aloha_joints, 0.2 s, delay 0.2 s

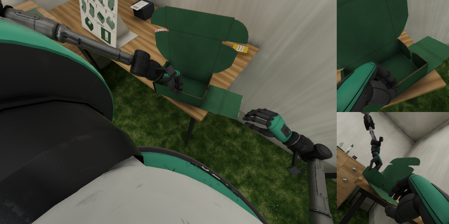R joints 15 19 -10 69 115 -82 -104, 436 -92 796, 10 82 -57, 7 56 82, 21, tips 15 29 124, 21 65 126, 4 65 126, -12 66 121, -28 68 109. L joints -46 102 15 132 36 -28 87, 373 216 843, -10 -35 -93, -100 2 9, 0, tips 17 -42 124, 21 -55 125, 4 -52 124, -12 -50 121, -28 -52 110. Torso joints 273. Base. Head 35 59. Camera 92 39 1306, 34 30 -89, 57 -82 -5
[-0.808, 1.780, 0.267, 2.296, 0.628, -0.490, 1.512, 0.00, 0.017, -0.042, 0.124, 0.021, -0.055, 0.125, 0.004, -0.052, 0.124, -0.012, -0.050, 0.121, -0.028, -0.052, 0.110, 0.264, 0.330, -0.167, 1.202, 2.007, -1.432, -1.808, 0.22, 0.015, 0.029, 0.124, 0.021, 0.065, 0.126, 0.004, 0.065, 0.126, -0.012, 0.066, 0.121, -0.028, 0.068, 0.109, 0.273, 0.000, 0.000, 0.000, 0.612, 1.024]

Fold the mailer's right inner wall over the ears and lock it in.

[-0.866, 1.800, 0.296, 2.281, 0.595, -0.484, 1.555, 0.00, 0.020, -0.076, 0.103, 0.019, -0.035, 0.115, 0.005, -0.044, 0.120, -0.011, -0.045, 0.119, -0.028, -0.052, 0.110, 0.422, 0.262, -0.221, 0.838, 1.987, -1.512, -1.996, 0.22, 0.015, 0.029, 0.124, 0.021, 0.065, 0.125, 0.004, 0.065, 0.126, -0.012, 0.066, 0.121, -0.027, 0.068, 0.109, 0.275, 0.000, 0.000, 0.000, 0.611, 1.024]
